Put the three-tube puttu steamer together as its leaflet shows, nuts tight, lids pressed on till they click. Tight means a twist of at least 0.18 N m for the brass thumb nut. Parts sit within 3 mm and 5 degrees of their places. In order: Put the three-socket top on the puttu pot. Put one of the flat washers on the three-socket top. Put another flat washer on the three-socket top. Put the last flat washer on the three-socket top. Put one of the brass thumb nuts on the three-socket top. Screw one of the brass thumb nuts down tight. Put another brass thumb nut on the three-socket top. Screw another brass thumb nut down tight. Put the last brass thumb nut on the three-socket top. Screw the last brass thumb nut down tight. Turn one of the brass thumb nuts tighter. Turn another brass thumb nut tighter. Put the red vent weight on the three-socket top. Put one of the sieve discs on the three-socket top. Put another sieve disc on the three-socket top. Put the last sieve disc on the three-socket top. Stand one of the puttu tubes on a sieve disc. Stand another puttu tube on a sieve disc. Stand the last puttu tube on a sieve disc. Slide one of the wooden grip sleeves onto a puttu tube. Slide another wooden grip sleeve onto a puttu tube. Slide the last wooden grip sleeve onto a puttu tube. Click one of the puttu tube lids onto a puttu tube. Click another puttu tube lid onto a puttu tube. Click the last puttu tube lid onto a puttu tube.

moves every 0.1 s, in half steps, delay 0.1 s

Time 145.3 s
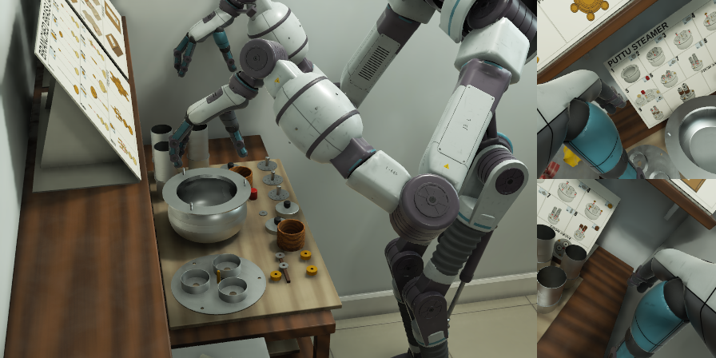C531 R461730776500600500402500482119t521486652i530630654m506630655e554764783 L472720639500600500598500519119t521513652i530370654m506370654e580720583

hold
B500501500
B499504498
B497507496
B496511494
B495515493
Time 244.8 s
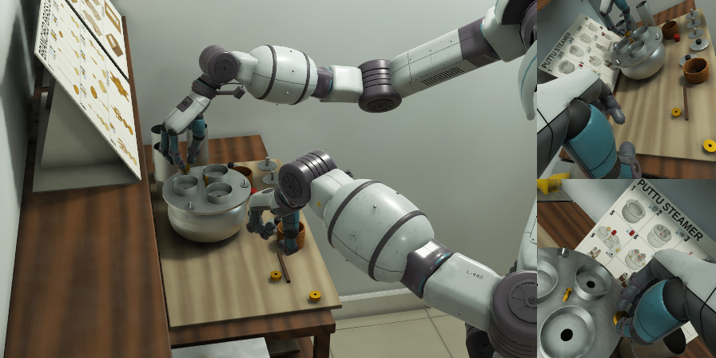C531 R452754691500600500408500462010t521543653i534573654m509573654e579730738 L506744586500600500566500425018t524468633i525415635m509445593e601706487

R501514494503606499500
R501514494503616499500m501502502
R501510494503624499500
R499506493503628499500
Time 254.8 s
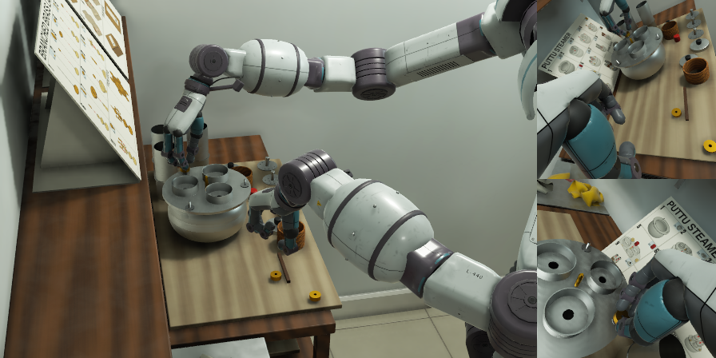C531 R452754691499600500436500424010t521543653i534573654m509572654e573720742 L506744586500600500566500425018t524468633i525415635m509445593e601706486

R501508498499530497500m501504502e517526497
R500512496501566498500e532546497
R501514494503590499500m501504503e536552494
R502514496503596499500e529548485
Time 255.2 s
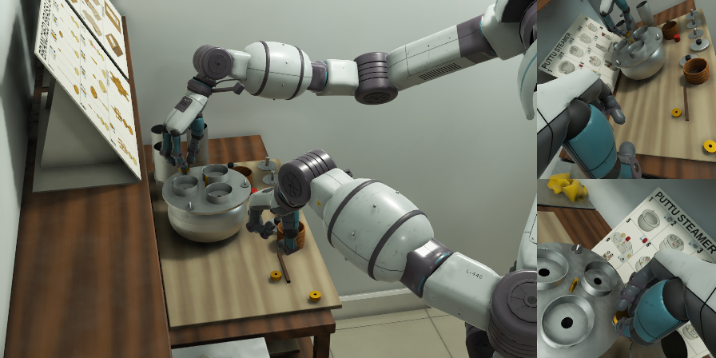C531 R452754690500600500417500445010t521543653i534573654m509573653e577726742 L506744586500600500566500425018t524468633i525415635m509445593e601706486

R502514496501598498500m500504503
R502516496501604498500
R500516496503612499500
R500514496503618499500
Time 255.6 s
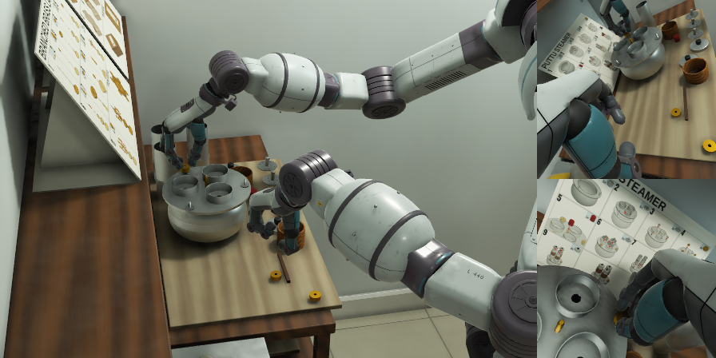C531 R452754690500600499401500511010t521543653i534573654m509573654e578733732 L506744586500600500566500425018t524468633i525415635m509445593e601706487

R498510495503624499500m500504503
R500506496503592497500
R501500498503502497500m500504503e496494500
R501500503503420499500e529498581
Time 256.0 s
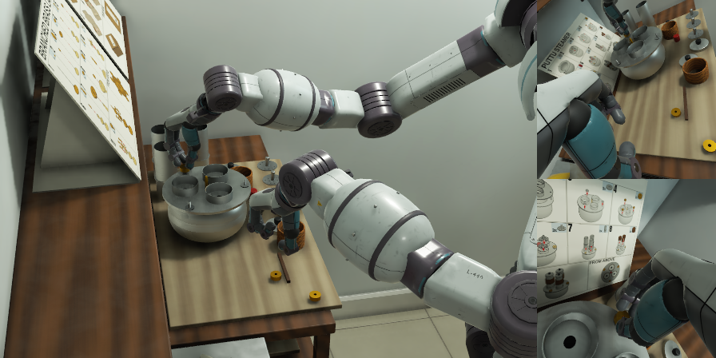C531 R452754689500600499430501571011t521543653i534573654m509575655e572733718 L506744586500600500566500425018t524468633i525415635m509445593e601706487

R504500511500382500500m500502502
R502500510497378501500
R499500506496386500500
R497502503495396502500
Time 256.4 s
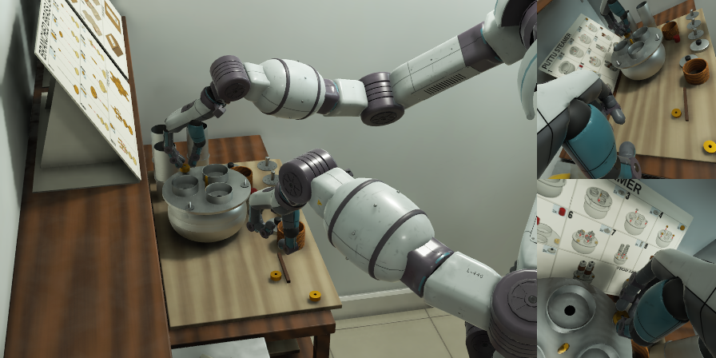C531 R453753690501600502400501501011t521543653i534573654m509574656e578731737 L506743587499600500566500425018t524468633i525415635m509445593e601706486

R497504501494402499500m501502500
R498508505496404500500
R498510504496412500500m501501500
R499512502496470500500
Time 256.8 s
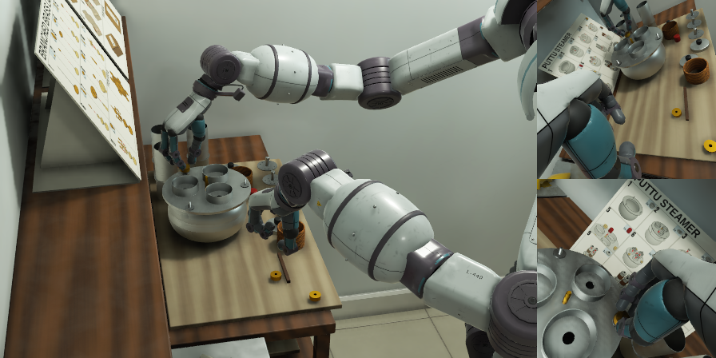C531 R452754690500600502422501438010t521543653i534573654m509573655e574723742 L506743586500600500566500425018t524468633i525415635m509445593e601706486

R501514498496540498500m500502501
R503516497499584497500
R503514497501596498500
R503516497501598498500m500503502
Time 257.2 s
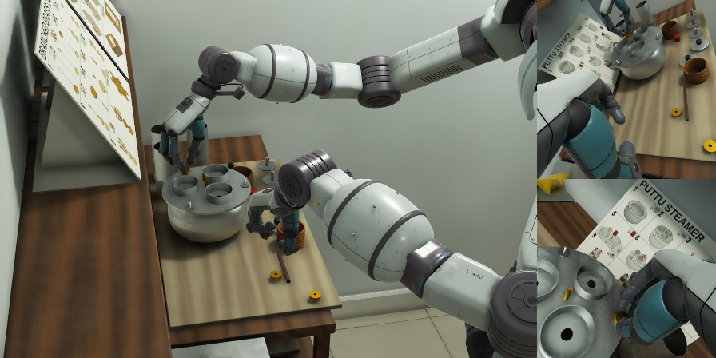C531 R452754690500600500408500460010t521543653i534573654m509573654e578728741 L506743586500600500566500425018t524468633i525415635m509445593e601706486

R502516496501602498500m500502502
R500516496501608498500
R498514495503616499500
R498510495503624497500
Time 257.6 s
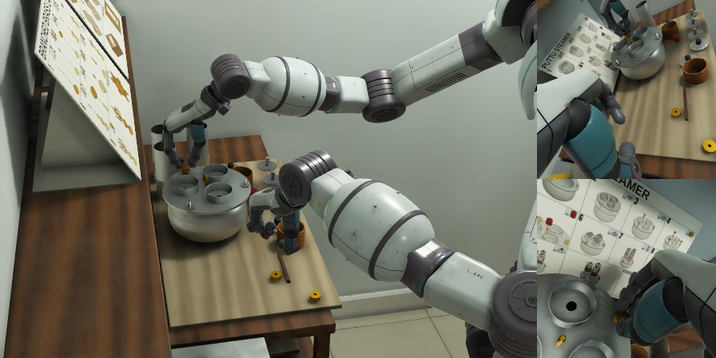C531 R452754690500600499405500530010t521543653i534573654m509573653e576734728 L506744586500600500566500425018t524468633i525415635m509445593e601706487

R500504496503592497500m500503503
R502500496503502499500e497496501
R501500503502420501500e530500580
R504500511500384500500
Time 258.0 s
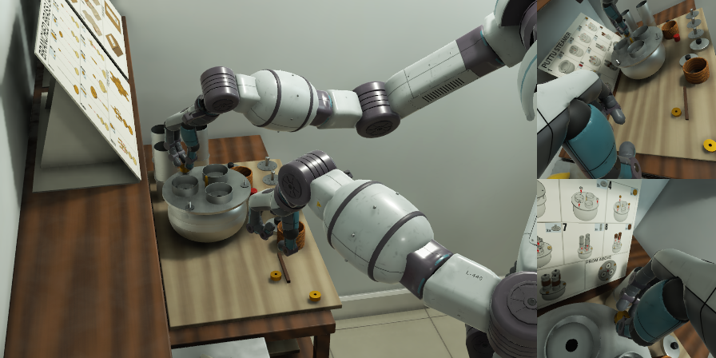C531 R452754689500600500420500560010t521543653i534573654m509572655e574733724 L506744585500600500566500425018t524468633i525415635m509445593e601706486

R502498510497382501500
R499500506496390500500
R499500502496398500500
R497502501496402500500
